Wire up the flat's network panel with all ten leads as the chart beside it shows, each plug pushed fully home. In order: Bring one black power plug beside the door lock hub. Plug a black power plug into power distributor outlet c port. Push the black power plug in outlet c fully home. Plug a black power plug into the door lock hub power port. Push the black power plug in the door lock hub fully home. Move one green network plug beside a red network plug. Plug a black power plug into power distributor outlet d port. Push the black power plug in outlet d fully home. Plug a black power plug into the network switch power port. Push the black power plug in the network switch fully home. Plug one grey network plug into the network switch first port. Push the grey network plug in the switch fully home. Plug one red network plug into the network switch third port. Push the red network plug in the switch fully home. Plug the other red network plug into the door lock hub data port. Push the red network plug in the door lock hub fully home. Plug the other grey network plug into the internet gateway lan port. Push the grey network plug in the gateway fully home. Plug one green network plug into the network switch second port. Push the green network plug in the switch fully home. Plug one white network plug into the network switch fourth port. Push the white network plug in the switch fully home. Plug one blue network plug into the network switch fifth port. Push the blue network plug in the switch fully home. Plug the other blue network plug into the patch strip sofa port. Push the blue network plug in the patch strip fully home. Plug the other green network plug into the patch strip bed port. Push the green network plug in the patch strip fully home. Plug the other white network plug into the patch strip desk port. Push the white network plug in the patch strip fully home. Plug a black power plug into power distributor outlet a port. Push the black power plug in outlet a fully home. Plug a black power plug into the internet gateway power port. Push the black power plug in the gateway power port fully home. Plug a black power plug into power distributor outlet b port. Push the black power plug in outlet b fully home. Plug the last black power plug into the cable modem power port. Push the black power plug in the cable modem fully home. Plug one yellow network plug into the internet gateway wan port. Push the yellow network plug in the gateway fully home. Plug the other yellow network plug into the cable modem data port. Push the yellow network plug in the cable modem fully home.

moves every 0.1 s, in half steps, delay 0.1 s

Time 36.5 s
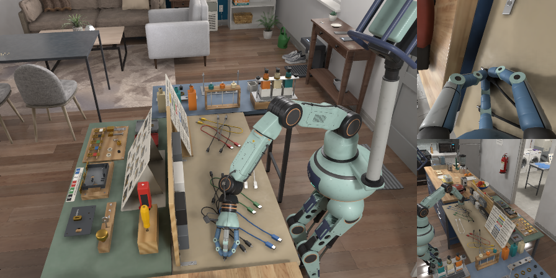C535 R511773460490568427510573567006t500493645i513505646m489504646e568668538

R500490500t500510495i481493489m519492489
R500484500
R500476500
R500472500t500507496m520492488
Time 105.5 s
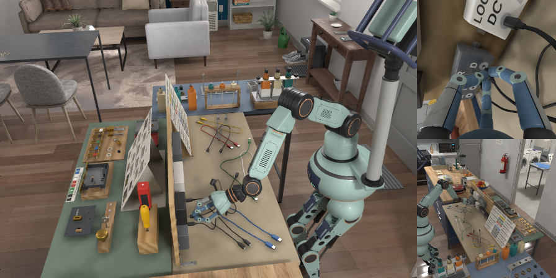C535 R482757493413547486548587496005t500495644i513504645m490506645e577658535

R494500499
Rt500506497i482496491m516493491
hold
hold
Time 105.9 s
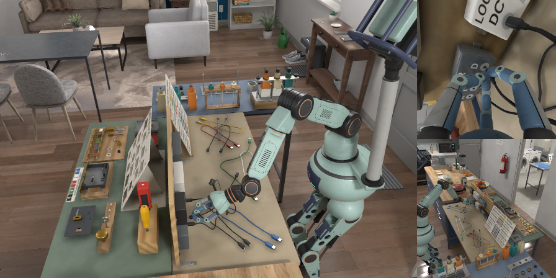C535 R481757493413547486548587496002t500498643i513503645m489505645e577658535

R502498502t500504497i484498492m514495492
R504494503t500503498i486499493m513495493
R502492502t500502499i487500494m512496494
R498494500t500501500i487500495m511497495
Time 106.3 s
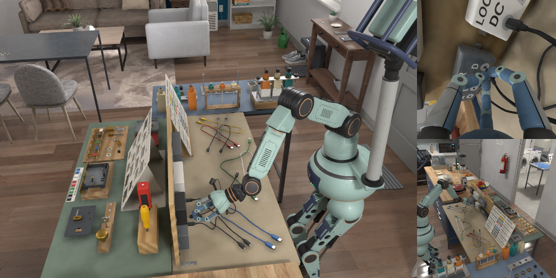C535 R482756493413547486548587496003t500498643i513504645m489505645e577657535

R494496499i488500495
R492498501t500500499m511498495
R492500501
R492502499t500499500i488500496
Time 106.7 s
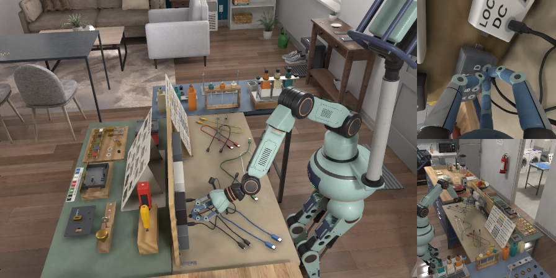C535 R481755493413547486548587496003t500497643i513504645m489506645e577657536

Rm510498495
Ri489501496
Rt500502499i490498496m508496496
hold
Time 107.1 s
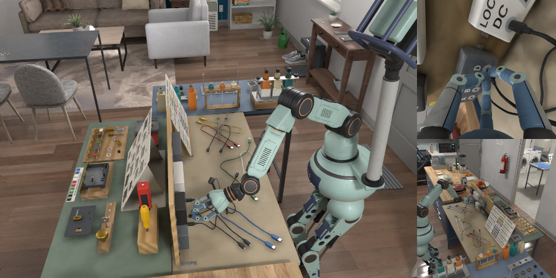C535 R481755493413547486548587496004t500497643i513504645m489506645e577657536

Rt500503499i489497495m509495495
R494504499m511495495
R494506499i488497495
R494506499t500503498
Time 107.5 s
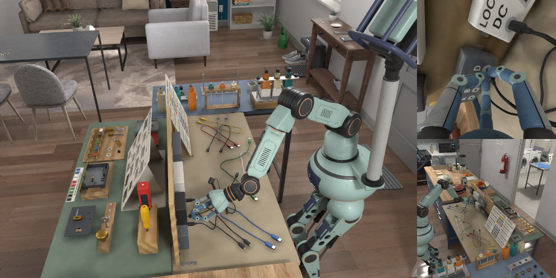C535 R481755493413547486548587496003t500497643i513504645m489505645e577657536

R492506497
R490506498m512496494
R490506498i489498495
Ri489498495m511495494
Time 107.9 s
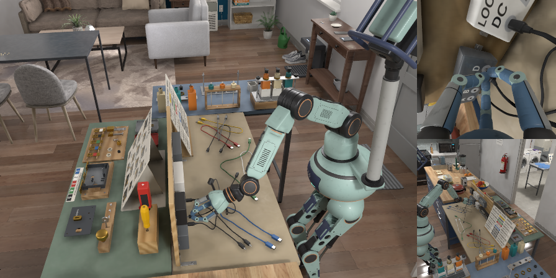C535 R480756493413547486548587496002t500498643i512503645m489505645e576658535

hold
hold
Rt500504498i487497494m513494493
R492502501i487497493
R490502500
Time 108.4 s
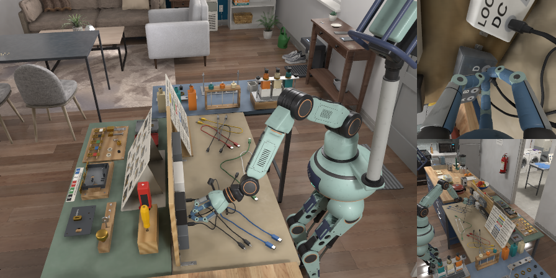C535 R480756493413547486548587496002t500498643i512503645m489505645e576658535

R490504500i486496493
R490504500m514494493
hold
hold
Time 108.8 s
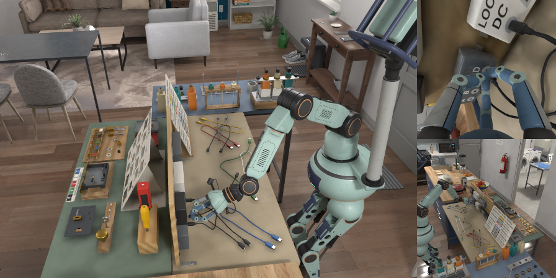C535 R480756493413547486548587496002t500499643i512503644m489505645e576658536

Ri489498495
hold
Rt500504498
hold
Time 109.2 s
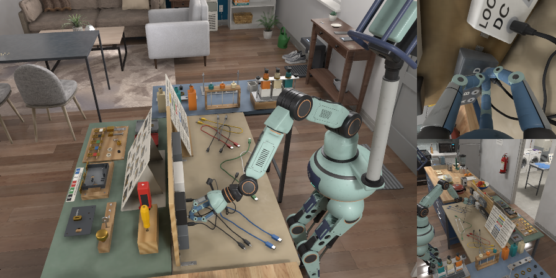C535 R479756493413547486548587496000t500499643i510501644m490505645e576658536

hold
hold
Rt500496504i502506503m498502502
Rt500495502i499505501m501500500
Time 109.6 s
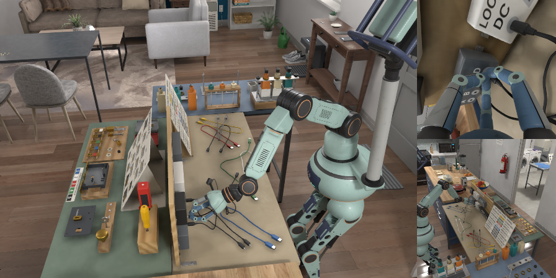C535 R479756493413547486548588496000t500499643i511501644m490505645e576659536

Ri498504500m502500499
Rt500498502i496501501m504499501
Rt500500502i501503501
Rt500500499i497500498m504499498
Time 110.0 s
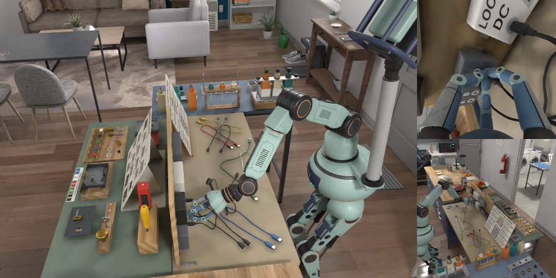C535 R479756493413547486548587496004t500495646i511505646m489505647e576659536

Rt500503496i493497495m508497494
R500500500t500500497i494498496m506498495
R502498500t500494501i498501500m501501499
Rt500489502i502504501m498503500
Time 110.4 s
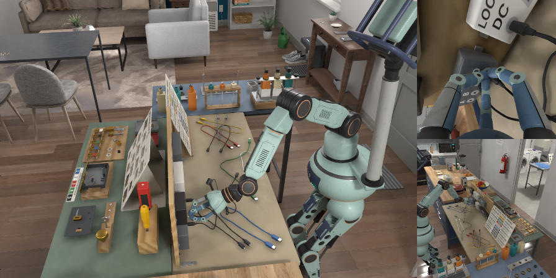C535 R479756493413547486548587496004t500495644i511504645m489505646e576659536

R502498500t500490503i503504502m497503501
R514498500i503504502m497503501
R526498502i502502501m498501500
R534496504i501500500
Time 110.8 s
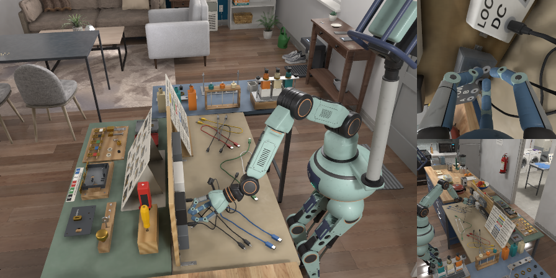C535 R481756494413547486548587496016t500484647i514508647m486508647e576658536

R536498504
R524500502
hold
R500500500
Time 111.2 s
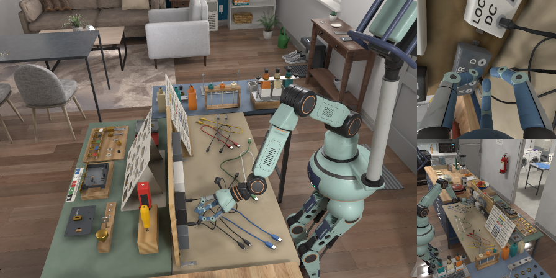C535 R487756494413547486548588496017t500484647i514508647m486508646e579655535

hold
Rt500497500i503502500m497502500
R506498501507494495500t500495500i504503500m496503500
R512496502514486490500m496502500
R513494504523478486500
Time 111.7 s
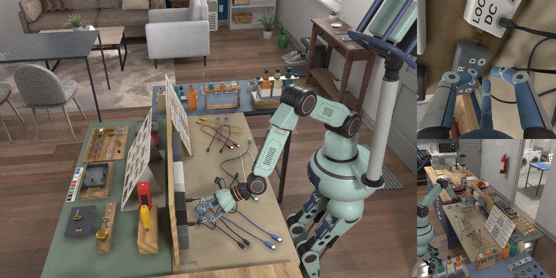C535 R487756494414549486550587499022t500481647i516509646m484509646e579654536

R513496508532472479500
R511496508534470479500
R510498504531472483500
R508502503527476486500
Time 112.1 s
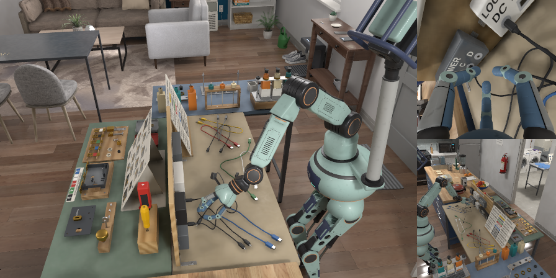C535 R491755496424563482558577527026t500479647i518511647m481510646e581648541

R505500505524480490500
R503500505522482492500
R503500505519482493500
R504500503519484493500
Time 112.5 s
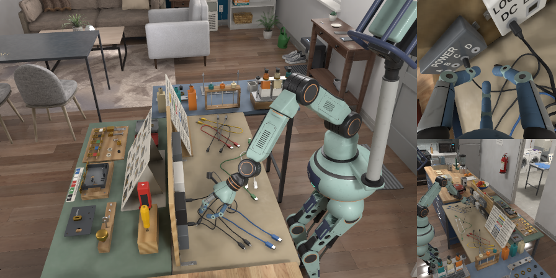C535 R492755496433572483558565550027t500479647i518511647m481510646e582646542

R504500503519484495500
R506502503521484495500
R503502505521484495500
R503502507525480494500
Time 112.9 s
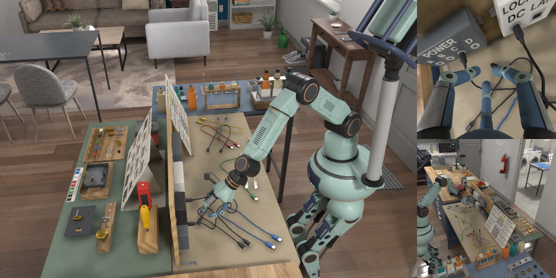C535 R493756497438577486553554565027t500479647i518511647m481510646e582646542

R503504507529478495500
R505508505533474498500
R505510505539468499500
R503512505543466499500
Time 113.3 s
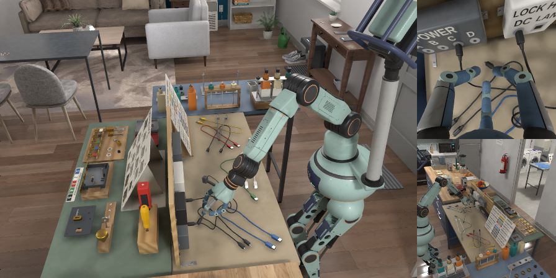C535 R494757499443582495539533586027t500479647i518511647m481510646e582648541

R502516502542468501500
R500518500532476503500
R496516501518486503500
R496512501508494501500
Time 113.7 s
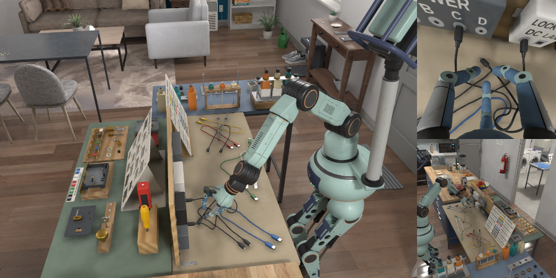C535 R494760500442582504521510597027t500479647i518511647m481510646e581650538

hold
hold
hold
R490510498496500497500t500503499i498499499m502499499
